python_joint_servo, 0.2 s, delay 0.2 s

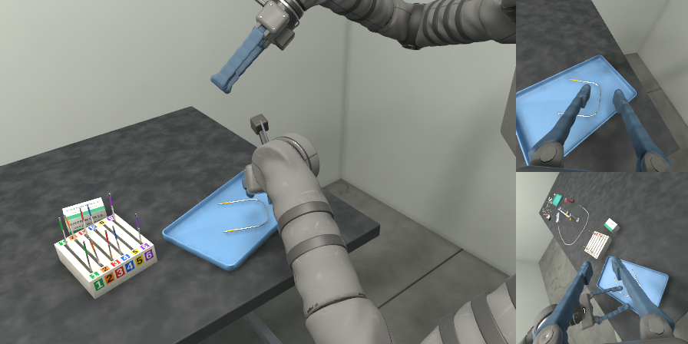R joints 41 62 -26 124 -133 80 28, 566 -255 281, 64 42 -64, 11 -88 -47, 40. L joints 40 8 -60 99 -156 71 -23, 490 -206 79, 25 -73 -64, -95 -32 0, 47. Camera 358 544 585, 16 -84 -53, -99 -15 -6
right.servo_j([0.719, 1.084, -0.449, 2.158, -2.315, 1.403, 0.494])
right.gripper.move(0.040)
left.servo_j([0.698, 0.132, -1.044, 1.726, -2.730, 1.241, -0.408])
left.gripper.move(0.047)

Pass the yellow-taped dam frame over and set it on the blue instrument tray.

right.servo_j([0.720, 1.084, -0.450, 2.158, -2.317, 1.405, 0.494])
left.servo_j([0.734, 0.222, -1.004, 1.894, -2.711, 1.364, -0.386])
left.gripper.move(0.050)
